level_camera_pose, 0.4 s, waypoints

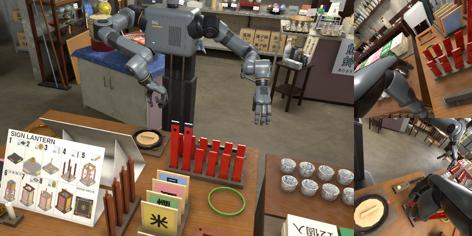R -74 659 1216, -9 100 2, 97 8 24, 22, tips 17 27 124, 25 66 125, 6 66 125, -13 40 67. L 394 685 1188, 0 100 1, 2 -1 100, 96, tips 17 13 122, 29 -106 123, 6 -107 125, -18 -107 121. Base. Camera 938, 2 51 86, 100 -4 0
R481665554491600502597508524022t500500500i500500500m500500500r500500500 L599671547500600501502499600096t500500500i500500500m500500500r500500500 B500500500

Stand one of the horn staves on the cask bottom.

R488659545490599499594509466022 L598671547
